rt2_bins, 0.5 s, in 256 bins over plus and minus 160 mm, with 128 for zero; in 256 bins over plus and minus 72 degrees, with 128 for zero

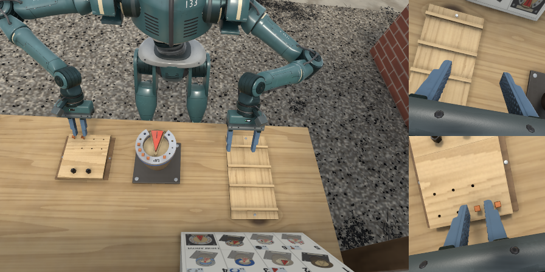R 394 -317 67, 40 -1 -92, 0 -100 1, 22. L 504 236 189, 52 0 -86, 1 -100 1, 70. Base. Camera 896 26 913, -51 11 -85, 3 99 11

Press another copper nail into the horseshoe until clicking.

0 128 129 114 128 128 128 204 128 128 128 128 128 128 92 128 128 128
